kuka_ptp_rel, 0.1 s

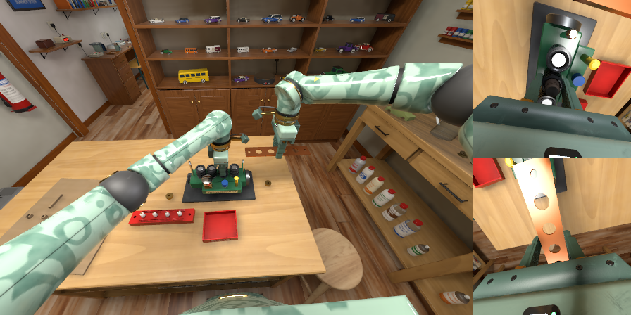R joints 109 30 -115 85 -101 88 -64, 526 -177 208, -1 0 -100, 100 -3 -1, 45. L joints 65 2 -59 63 93 -124 2, 531 22 115, 0 1 -100, -100 2 0, 37. Torso joints 393. Base. Camera 128 -5 591, 69 -5 -72, -7 -100 0

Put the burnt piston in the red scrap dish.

R: PTP_REL {A1 0.02, A2 0.03, A3 0.00, A4 0.08, A5 -0.02, A6 0.00, A7 0.05}
R: GRIP(35.0)
L: PTP_REL {A1 0.00, A2 0.01, A3 -0.01, A4 0.06, A5 -0.02, A6 0.01, A7 0.04}
L: GRIP(51.9)
